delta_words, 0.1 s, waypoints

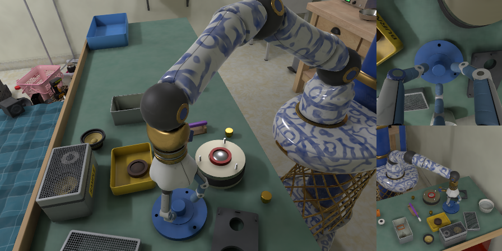R -44 476 305, 1 100 -1, 66 -2 -75, 52, tips 0 -32 146, 30 18 146, -30 17 147. Base. Camera 1413, -3 65 76, 100 4 0

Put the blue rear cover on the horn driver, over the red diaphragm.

R down 11 away 1 tipaway 0 close 7t500503500i496498500m504497500 B499500500
